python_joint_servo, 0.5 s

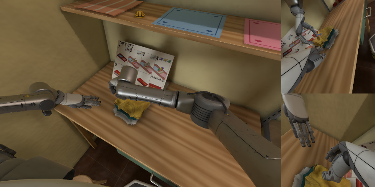R joints 68 -1 -77 76 43 -54 36, 570 298 118, 0 0 -100, 52 86 0, 40, tips 14 23 134, 25 79 135, 7 79 135, -11 79 132. L joints -8 88 -27 122 75 -27 -24, 432 473 73, 8 13 -99, -62 78 6, 37, tips 30 -105 101, 29 -154 105, 4 -162 115, -19 -156 105. Torso joints 800. Base. Head 16 49. Camera 130 26 696, 63 18 -75, 28 -96 0
right.servo_j([1.187, -0.012, -1.336, 1.318, 0.758, -0.951, 0.637])
right.gripper.move(0.040)
right.move_thumb(0.014, 0.023, 0.134)
right.move_index(0.025, 0.079, 0.135)
right.move_middle(0.007, 0.079, 0.135)
right.move_ring(-0.011, 0.079, 0.132)
left.servo_j([-0.144, 1.542, -0.477, 2.123, 1.303, -0.473, -0.425])
left.gripper.move(0.037)
left.move_thumb(0.030, -0.105, 0.101)
left.move_index(0.029, -0.154, 0.105)
left.move_middle(0.004, -0.162, 0.115)
left.move_ring(-0.019, -0.156, 0.105)
torso.move(0.800)
base.move(0.000, 0.000, 0.000)
head.move(0.280, 0.849)

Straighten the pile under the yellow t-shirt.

right.servo_j([1.149, 0.072, -1.339, 1.480, 0.687, -1.028, 0.712])
right.move_thumb(0.014, 0.022, 0.134)
left.servo_j([-0.041, 1.510, -0.514, 2.067, 1.432, -0.535, -0.576])
left.move_thumb(0.030, -0.104, 0.101)
left.move_index(0.029, -0.155, 0.105)
left.move_middle(0.004, -0.165, 0.110)
left.move_ring(-0.019, -0.156, 0.106)
head.move(0.281, 0.849)
